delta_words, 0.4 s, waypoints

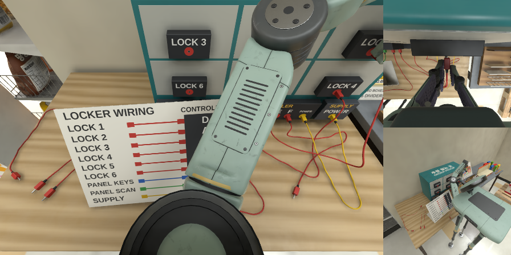R 473 232 401, 4 99 13, 100 -4 1, 12. Base. Head 0 53. Camera 562, 0 80 60, 100 0 0

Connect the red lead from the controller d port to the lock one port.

R down 1 away 7 tipaway 0 close 11 B500500500
